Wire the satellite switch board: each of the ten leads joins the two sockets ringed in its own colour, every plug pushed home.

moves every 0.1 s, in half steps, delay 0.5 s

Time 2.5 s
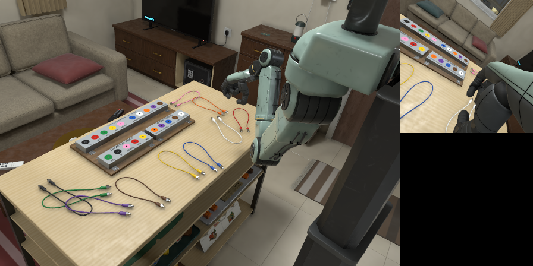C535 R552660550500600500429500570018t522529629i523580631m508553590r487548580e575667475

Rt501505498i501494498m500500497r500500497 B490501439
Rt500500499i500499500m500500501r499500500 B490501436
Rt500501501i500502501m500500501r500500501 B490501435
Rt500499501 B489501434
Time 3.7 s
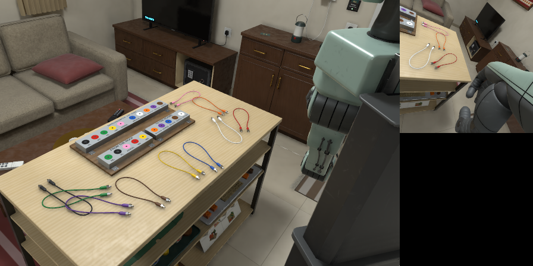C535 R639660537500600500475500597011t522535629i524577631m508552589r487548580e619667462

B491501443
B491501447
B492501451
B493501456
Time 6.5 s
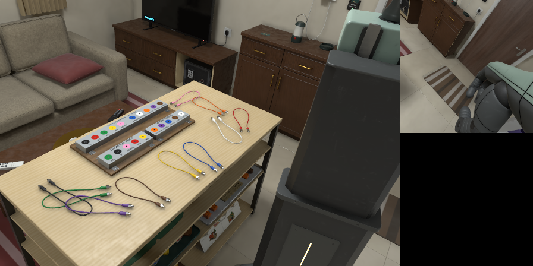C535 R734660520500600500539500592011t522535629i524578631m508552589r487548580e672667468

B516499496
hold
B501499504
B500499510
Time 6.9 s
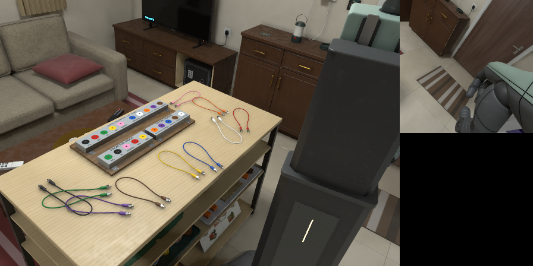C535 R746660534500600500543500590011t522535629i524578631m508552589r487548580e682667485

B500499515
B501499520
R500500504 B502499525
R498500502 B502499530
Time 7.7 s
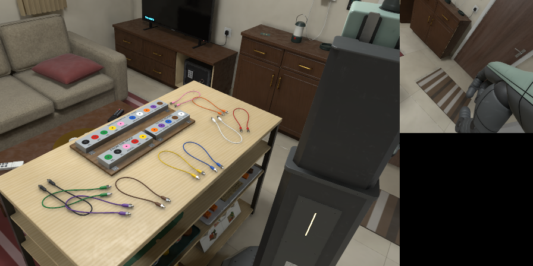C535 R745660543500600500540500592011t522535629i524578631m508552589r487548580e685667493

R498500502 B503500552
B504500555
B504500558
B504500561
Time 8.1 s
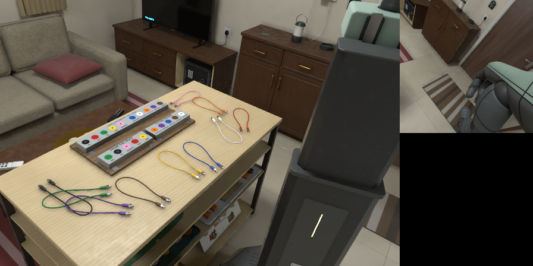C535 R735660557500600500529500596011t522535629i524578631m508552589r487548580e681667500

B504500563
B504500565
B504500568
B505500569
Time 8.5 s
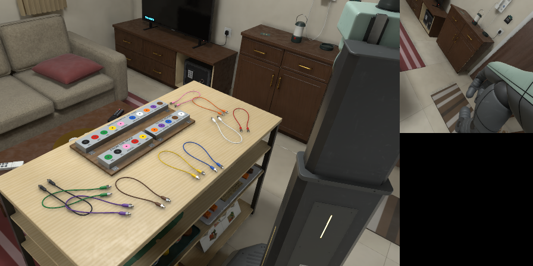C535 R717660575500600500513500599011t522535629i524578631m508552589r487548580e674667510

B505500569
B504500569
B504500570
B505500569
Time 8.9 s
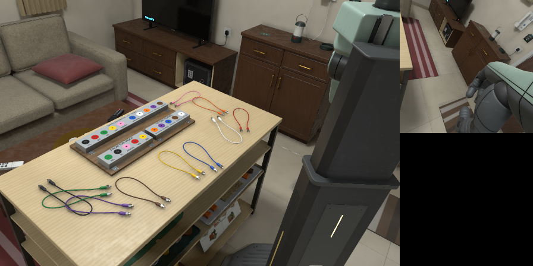C535 R692660593500600500494500600011t522535629i524578631m508552589r487548580e663667520

B505500567
B504500566
B504500565
B504500562
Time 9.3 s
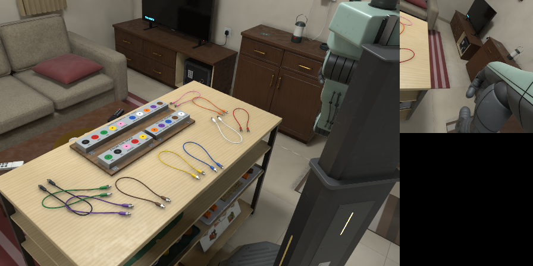C535 R663660606500600500473500596011t522535629i524578631m508552589r487548580e649667528

B504500559
B504500556
B504499553
B503499549
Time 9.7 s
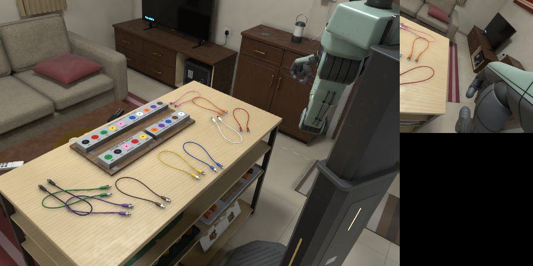C535 R631660613500600500453500588011t522535629i524578631m508552589r487548580e634667534

B503499545
B503499540
R502500500 B503499535
B502499530
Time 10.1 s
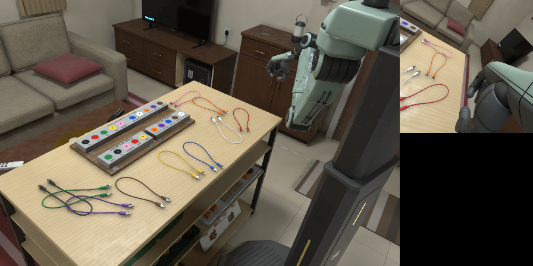C535 R604660613500600500438500579011t522535629i524578631m508552589r487548580e620667536

B502499525
B501499520
B501499515
R502500500 B501499509
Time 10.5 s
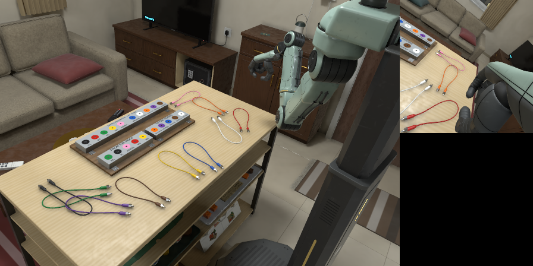C535 R584660610500600500428500570011t522535629i524578631m508552589r487548580e609667536

hold
hold
hold
R500498500
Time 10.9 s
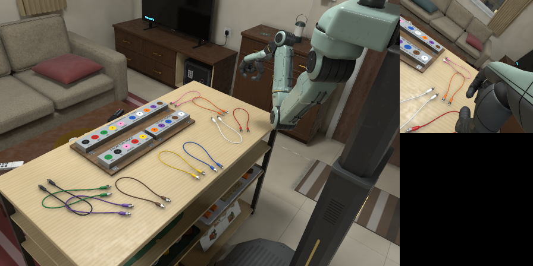C535 R573660607500600500423500564011t522535629i524578631m508552589r487548580e603667535

hold
hold
hold
R500502500 B500500500
R500512500e500514500
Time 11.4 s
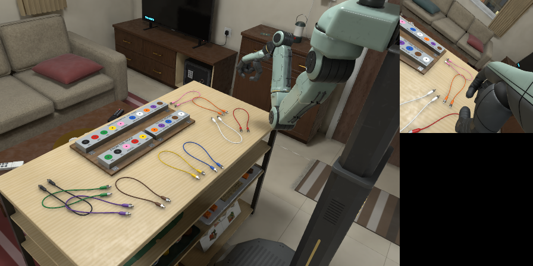C535 R571660607500600500423500564011t522535629i524578631m508552589r487548580e602667535

R500528500e500530500
R500542500e500540498
R500552500e500544492
R500548500e500544494
R500542498e500542498
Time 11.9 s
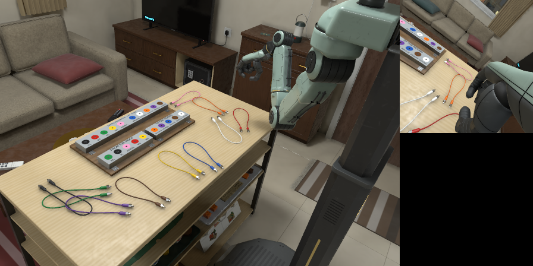C535 R572660607500600500423500564011t522535629i524578631m508552589r487548580e602667535

R500538500e500540502
R500538500e500540502
R500540500e500540500
R500538500e500540500
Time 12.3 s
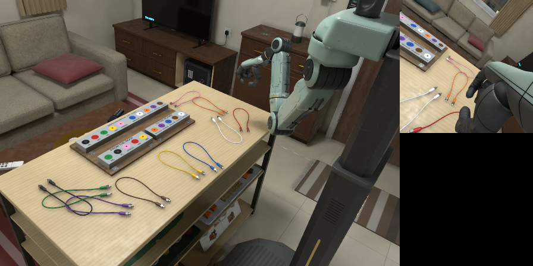C535 R572669607500600500423500564011t522535629i524578631m508552589r487548580e602675534

R500534500e500538502
R500526500e500534508
Re500520508
hold
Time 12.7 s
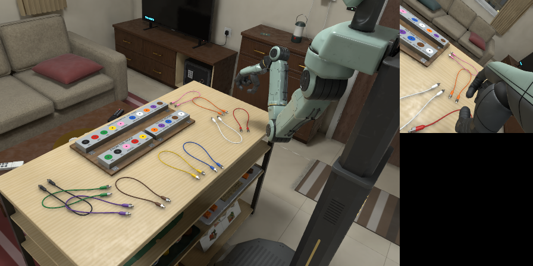C535 R572678607500600500423500564011t522535629i524578631m508552589r487548580e602684534

hold
R500502498
hold
R498500500
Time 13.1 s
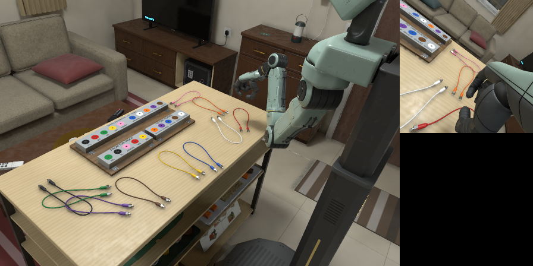C535 R572686607500600500423500564011t522535629i524578631m508552589r487548580e602693535

R492498496506502504500
R483496489510502509500
R464490472509502513500
R442482455509502515500
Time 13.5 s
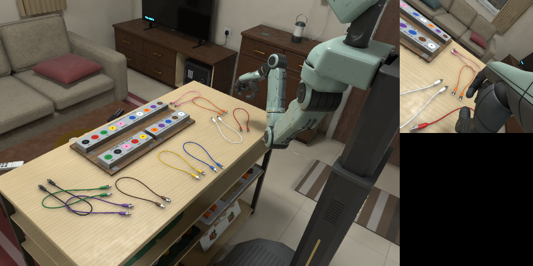C535 R572686607500600500423500564011t522535629i524578631m508552589r487548580e602693535

R429482446505498510500
R423488444500496506500
R423496446494498504500
R423504446494496504500
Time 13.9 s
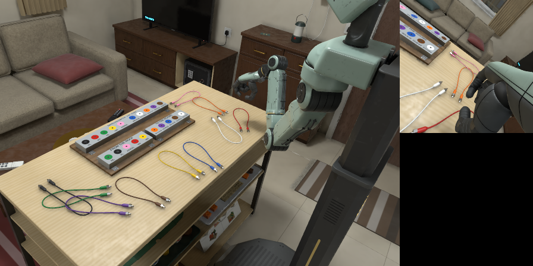C535 R570686606497600504423495564011t522535629i524578631m508552589r487548580e602695532

R423514444494496504500
R423520444492496504500
R425530448492496504500
R429540450492498502500
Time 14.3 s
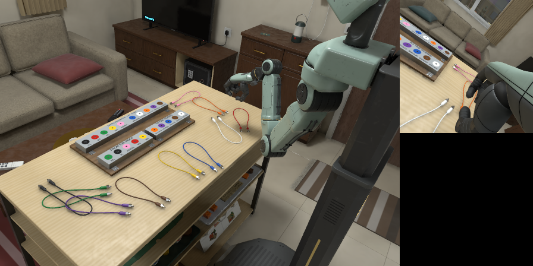C535 R555682595489599508424487563011t522535629i524578631m508552589r487548580e597698526

R433546450492498502500
R435552452492498504500
R436558456494498502500
R440562459494496502500
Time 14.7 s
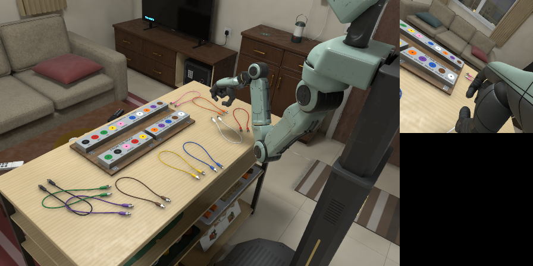C535 R537684582487599502423489562011t522535629i524578631m508552589r487548580e590700519

R444566459494498502500
R448566461494498502500
R458554470494498502500
R469538478
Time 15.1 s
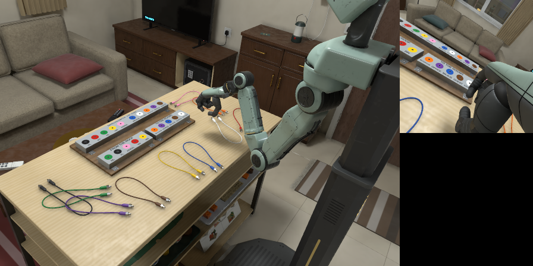C535 R522695571486599496422492562011t522535629i524578631m508552589r487548580e587704509

R483518489
hold
R502500500
hold
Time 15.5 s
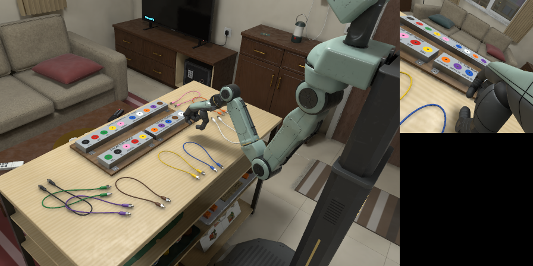C535 R509709562486599491420495560011t522535629i524578631m508552589r487548580e588706500

R500502500
R496516494
R491534485500502500500
R489544483
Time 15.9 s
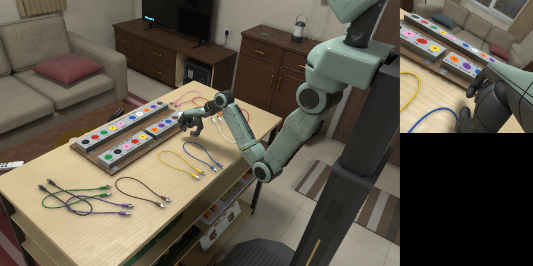C535 R505714559486598489420495560011t522535629i524578631m508552589r487548580e589707498

R491546483500502502500
R493538488
R496528494
R498522496
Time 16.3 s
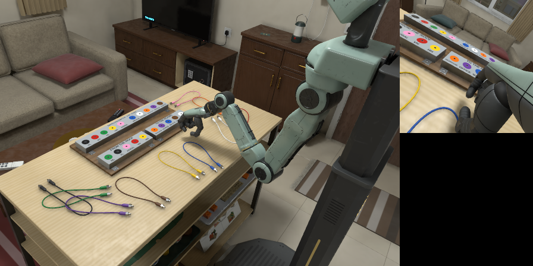C535 R505715558486598489420495560011t522535629i524578631m508552589r487548580e589707497

R500520498
R500514500
hold
hold
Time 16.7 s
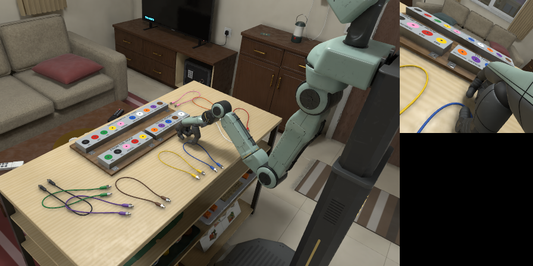C535 R502725555485598489421495561011t522535629i524578631m508552589r487548580e593708492

Rt499499503
R498510500t500500502i500498500
Rt499503502i500495500
Ri500495500
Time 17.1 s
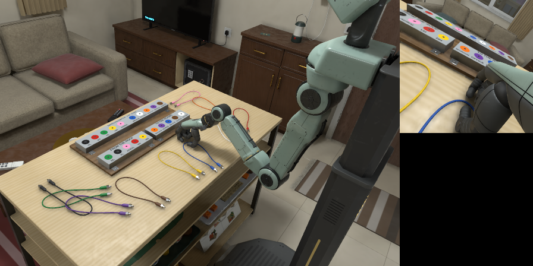C535 R503727554485598489421495561010t523536627i524578631m508552589r487548580e594708491

R498510502i501495500
Rt500503501i501495500
Ri501495500
Ri500495500
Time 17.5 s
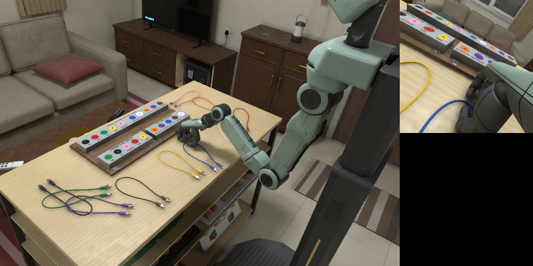C535 R502727554485598489421495561009t522536627i524577631m508552589r487548580e594708491

Rt500502501i500495500
Rt500503501i500495500
Rt500503501i501495499
Rt500504501i501495499
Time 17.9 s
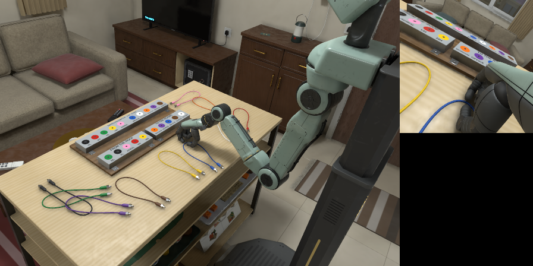C535 R502727554485598489421495561003t522539628i525570631m508552589r487548580e594708491

Ri501495499
Rt499503501
Rt499503501
Rt499504501
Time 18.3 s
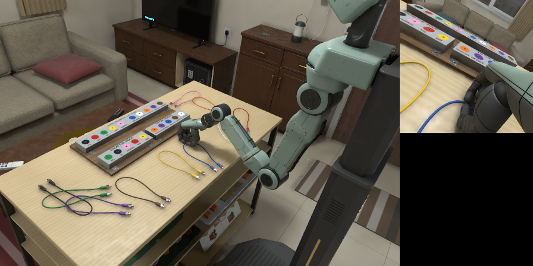C535 R502727554485598489421495561000t523541628i525564631m508552589r487548580e594708491

Ri500499499
Rt500501500i500497498r500500499
Rt500503499i501495497m500500497r500500497
R500510502t500505498i501493496m500500496r500500496
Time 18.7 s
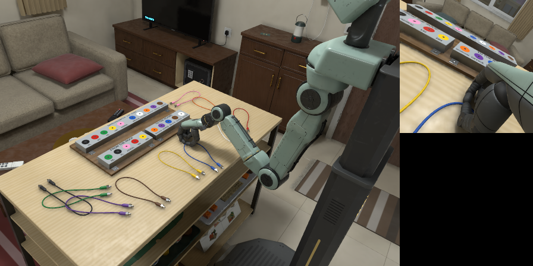C535 R502727554485598489421495561000t523543628i526561631m508552589r487548580e594708491

R500502500
R500494500m500500496r500500496
R500484502m500500496
R500474502i502493495m500500496r500500497
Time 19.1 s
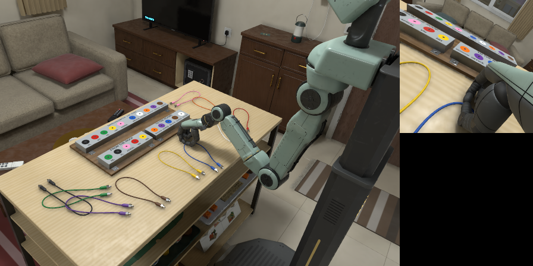C535 R502727554485598489421495561000t522544628i525561631m508552589r487548579e594708491

R500472500t500504498i501494496m500500496r500501497
R500474500t500502499i501496497m500500496r500501497
R500484500m500501498r500501498
Rr500501500
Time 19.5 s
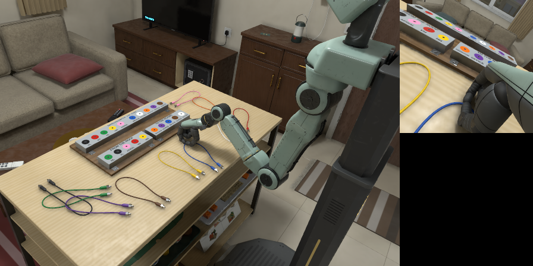C535 R502727554485598489421495561000t522544628i525561631m508553584r487548574e594709491

Rm500500501
hold
R502496498m500500501
R506476492m500500501
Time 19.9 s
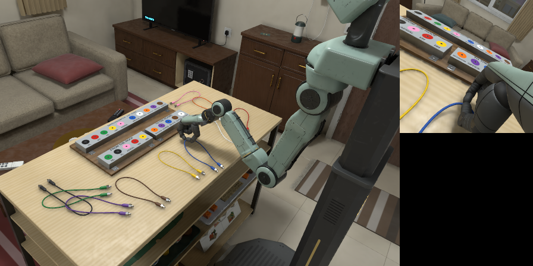C535 R502721555485598489421495561000t523544628i525561631m508553579r487549571e592708493

R513454487500500504500r500500501
R517428481500498506500
R523408477500496508500t500503499
R525400475500498508500i501495497r500500499
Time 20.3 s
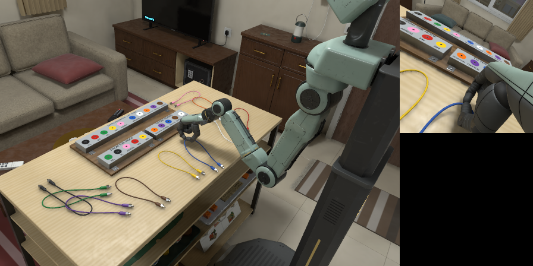C535 R502721555485598489421495561000t523544628i526561631m508553580r487550571e592708493

R524400473502498508500t500504499m500500498r500500498
R516398473503498510500t500505498i501494496m500501497r500501497
R506398472503496510500i501493496
R485402473501496510500t500506497i501493495m500501498r499501498
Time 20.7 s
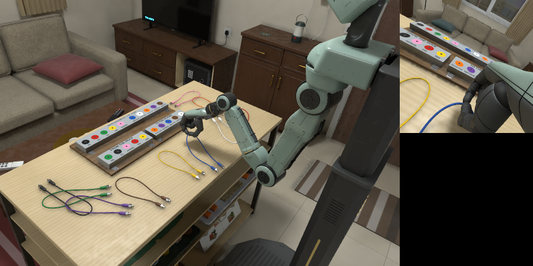C535 R505708551482598489421492561000t523544628i526561631m508553580r487550572e591708494

R464408472501496512500t500506498m500500498
R446416467503496512500
R436426460503496512500t500505498i501494496r500500499
R430436454501496510500t500504498
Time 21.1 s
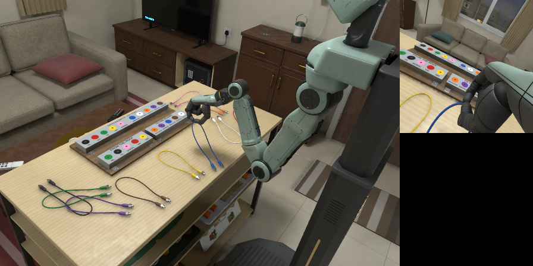C535 R509686545474596492421484559000t523544628i526561631m508554578r487551569e587706499

R427446450501498510500t500505498
R419462451i502493495
R408480455498500502500
R402494456498500498500
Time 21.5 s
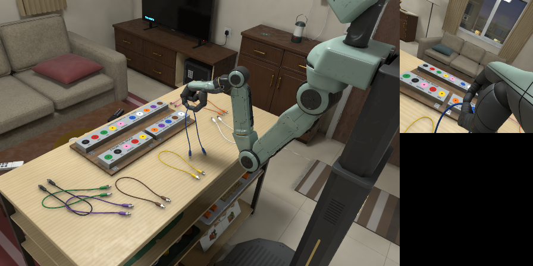C535 R500666539466594493421475557000t522544628i525561631m508554576r486551568e574701507

R402502458500500496500
R404506459500502498500
R412512459502504498500
R440530461502506496500
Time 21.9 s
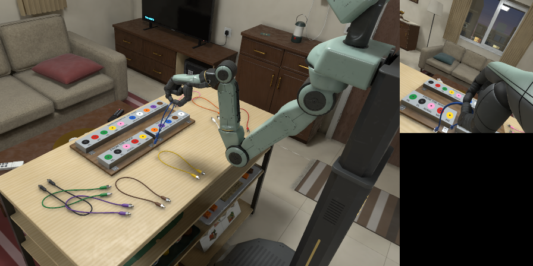C535 R483656528461592493422471556000t523544628i526561631m508554576r486551567e559695506

R472550462502506494500
R510566463503506490500
R542574458503506490500t499504498i499494496
R565566452500504492500t499502499i499496497m500500501r500500501
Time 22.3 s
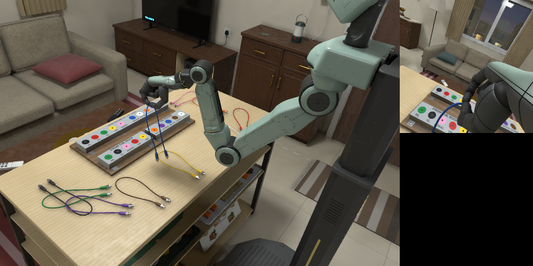C535 R462656519464593493422474557000t523544628i527561631m508554576r486551567e547689499

R575552446500504494500m500500503r500499502
R577546444500502494500t500503499i501495497
R577546444498500494500t500504498i501494496m500500501
R577548446496500494500t500505498m500500499r500501499
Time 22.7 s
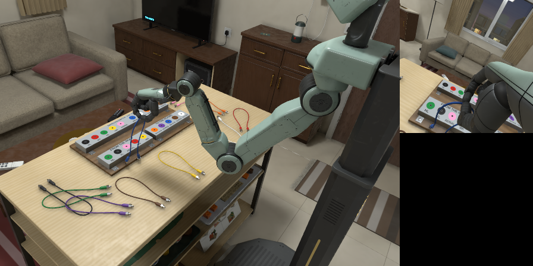C535 R458668510470595496423478560000t523544628i527561631m508554576r486551567e548691490

R575552448496500494500i501493496m500500498
R571560450496500492500t501506498i502493495
R565568454495500490500
R556578459495500488500m500500499r500500499
